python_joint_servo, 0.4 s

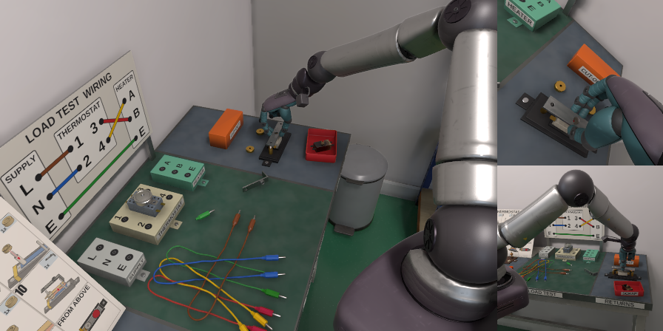R joints 47 56 42 82 -2 31 -62, 638 -105 57, 0 0 -100, 80 60 1, 17, tips 15 29 124, 24 61 125, 7 60 126, -10 43 56, -22 42 51. Torso joints 640. Camera -27 422 696, 62 -40 -67, -57 -82 -4
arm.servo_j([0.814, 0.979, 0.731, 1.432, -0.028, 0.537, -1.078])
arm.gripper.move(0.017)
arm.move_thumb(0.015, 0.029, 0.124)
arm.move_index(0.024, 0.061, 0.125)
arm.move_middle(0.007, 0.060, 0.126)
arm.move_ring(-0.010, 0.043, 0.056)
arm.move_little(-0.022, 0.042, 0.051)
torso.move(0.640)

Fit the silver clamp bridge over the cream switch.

arm.servo_j([0.813, 0.987, 0.729, 1.432, -0.030, 0.529, -1.080])
arm.gripper.move(0.002)
arm.move_thumb(0.016, 0.047, 0.119)
arm.move_index(0.023, 0.055, 0.123)
arm.move_middle(0.005, 0.049, 0.121)
arm.move_little(-0.022, 0.042, 0.050)
